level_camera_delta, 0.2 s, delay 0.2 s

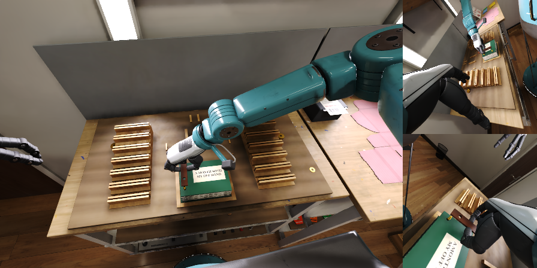R -51 490 250, 0 100 0, -100 0 -6, 5, tips 18 33 106, 19 60 108, 6 45 63. L -385 328 153, 0 100 0, -75 0 -66, 96, tips 15 12 123, 21 -106 124, 4 -106 125. Base. Head -12 52. Camera 1383, 0 79 62, 100 0 0

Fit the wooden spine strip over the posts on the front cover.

R499506486499491500495t501507497i501491496m500500500 L500500500 B500500500 E500500
